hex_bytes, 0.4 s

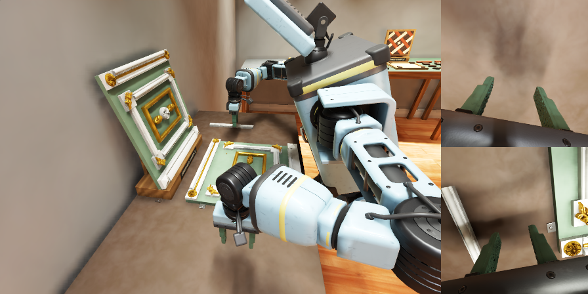R 58 532 1069, 1 100 0, -21 0 -98, 44. L 21 525 345, 0 100 0, -97 0 22, 63. Base. Camera 623, -3 54 84, 100 5 0

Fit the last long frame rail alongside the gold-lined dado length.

64D38E8CA7F07EB8039988008008008008008006D5800800800
